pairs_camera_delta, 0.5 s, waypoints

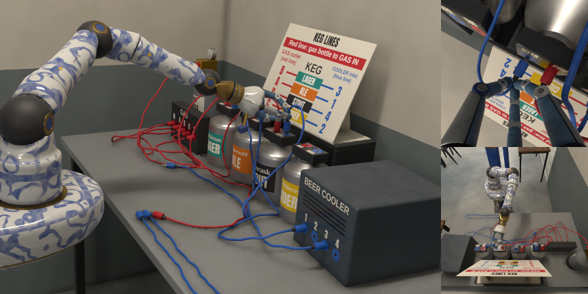R 187 -94 1657, 89 33 32, -21 -32 92, 3, tips 0 -14 148, 4 5 147, -7 5 147. Base. Camera 1478, 6 -94 -33

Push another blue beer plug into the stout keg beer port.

position x=+0 y=+5 z=+1 rotation rx=+0.1 ry=+0.0 rz=+0.1 grip=-3 thumb thumb_x=+0 thumb_y=+13 thumb_z=-6 index index_x=-12 index_y=-9 index_z=-8 middle middle_x=+11 middle_y=-7 middle_z=-7 | base forward=+0 left=+0 turn_left=+0.0
